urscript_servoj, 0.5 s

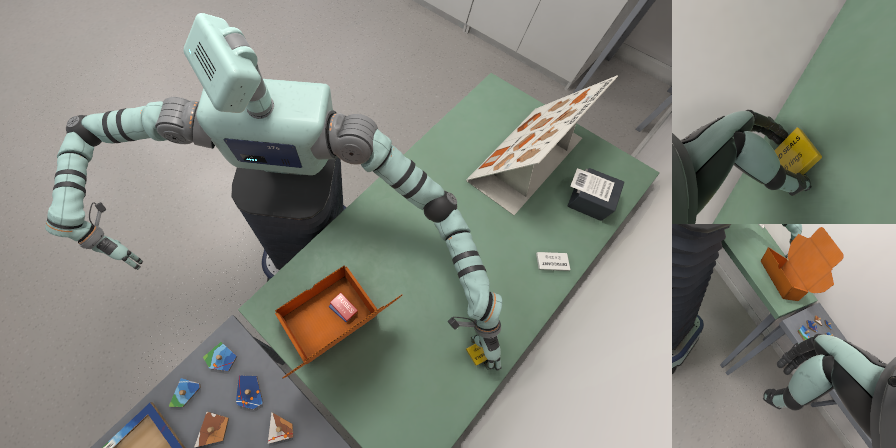R joints 3 81 4 111 130 -79 -27, 390 -369 126, 0 0 -100, 42 91 0, 33, tips 12 17 104, 18 62 105, 3 62 105. L joints 20 56 9 65 60 -68 35, 493 648 13, 0 0 -100, -83 -56 0, 58, tips 13 -4 104, 18 -75 105, 4 -74 105. Torso joints 232. Base. Camera 657 312 1143, -40 -10 -91, -15 99 -4
servoj([0.0508, 1.4052, 0.0756, 1.9380, 2.2716, -1.3771, -0.4688]) # right
rq_move(151) # right
set_thumb([0.012, 0.017, 0.104]) # right
set_index([0.018, 0.062, 0.105]) # right
set_middle([0.003, 0.062, 0.105]) # right
servoj([0.3422, 0.9813, 0.1629, 1.1406, 1.0395, -1.1876, 0.6195]) # left
rq_move(71) # left
set_thumb([0.013, -0.004, 0.104]) # left
set_index([0.018, -0.075, 0.105]) # left
set_middle([0.004, -0.074, 0.105]) # left
set_torso([0.232])
set_base([0.000, 0.000, 0.0000])

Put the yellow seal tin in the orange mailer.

servoj([0.0526, 1.4054, 0.0741, 1.9380, 2.2712, -1.3771, -0.4679]) # right
set_index([0.018, 0.063, 0.106]) # right
servoj([0.3424, 0.9758, 0.1599, 1.1353, 1.0274, -1.1795, 0.6268]) # left
rq_move(152) # left
set_thumb([0.013, -0.010, 0.104]) # left
set_index([0.018, -0.065, 0.105]) # left
set_middle([0.004, -0.067, 0.105]) # left
set_base([0.000, 0.000, 0.0001])
